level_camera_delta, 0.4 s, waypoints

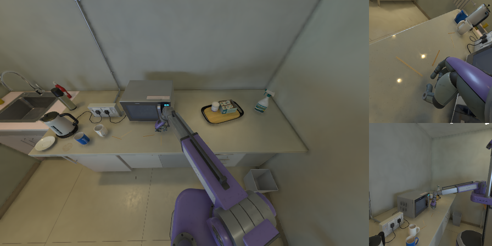R -182 849 586, 19 98 2, -97 20 -12, 3, tips 18 32 104, 18 63 105, 6 36 87, -9 31 78, -19 32 70. Base. Camera 879, 0 78 62, 100 0 0

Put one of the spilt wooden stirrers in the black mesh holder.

R498505493500500500501t499500501i500500500m500499500r500500499l500500501
